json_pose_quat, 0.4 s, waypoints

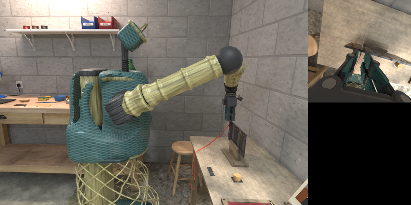R 713 149 948, 6 1 -100, 1 -100 -1, 18. Base. Camera 271 -1118 1326, -5 98 -22, 100 5 0
{"arm": {"position": [0.713, 0.149, 0.948], "rotation": [0.004, -1.000, -0.002, -0.028], "gripper": 0.018}, "base": [0.000, 0.000, 0.000]}

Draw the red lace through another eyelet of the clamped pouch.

{"arm": {"position": [0.773, 0.150, 0.937], "rotation": [0.005, -0.998, -0.002, -0.056]}}
